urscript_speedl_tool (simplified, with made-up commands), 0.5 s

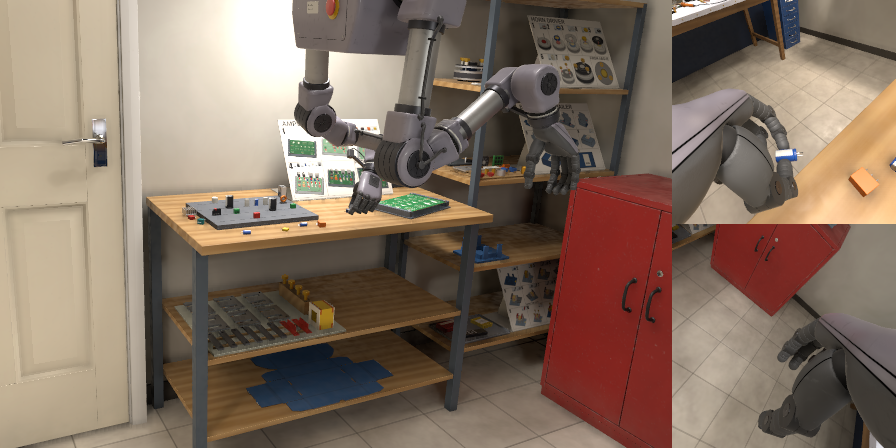R 456 281 1388, -15 98 -15, 85 21 49, 60, tips 15 9 125, 24 84 126, 5 84 125, -14 85 122, -36 84 110. L 72 511 1928, -42 91 4, -13 -10 99, 2, tips 16 -34 108, 22 -58 109, 5 -44 68, -12 -41 60, -27 -39 55. Base. Camera 564, 2 27 96, 100 -6 0

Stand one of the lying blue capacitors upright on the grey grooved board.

right: speedl(in_tool([0.000, 0.000, 0.000, 0.00, 0.00, 0.00]), a=5)
right: rq_move(95)
right: set_thumb([0.000, 0.000, 0.000])
right: set_index([0.000, 0.000, 0.000])
right: set_middle([0.000, 0.000, 0.000])
right: set_ring([0.000, 0.000, 0.000])
right: set_little([0.000, 0.000, 0.000])
left: speedl(in_tool([0.067, 0.006, 0.030, -0.11, 0.38, -0.37]), a=5)
left: rq_move(255)
left: set_thumb([0.000, 0.000, 0.000])
left: set_index([0.000, 0.000, 0.000])
left: set_middle([0.000, 0.000, 0.000])
left: set_ring([0.000, 0.000, 0.000])
left: set_little([0.000, 0.000, 0.000])
set_base([0.001, 0.000, 0.000])
